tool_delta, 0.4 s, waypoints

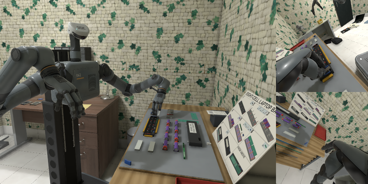R -254 224 661, 0 100 -1, 89 0 -45, 96, tips 17 -13 122, 29 106 123, 6 107 125, -18 107 121. L 117 409 1189, -14 99 -6, 24 9 97, 0, tips 16 -43 122, 24 -54 125, 6 -54 124, -13 -42 57. Base. Camera 461, 0 22 98, 100 -2 0

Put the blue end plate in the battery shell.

R500500500500501499500t500500500i500500500m500500500r500500500 L499501505504502500501t505470484i499518491m500516491r500500500 B500500500
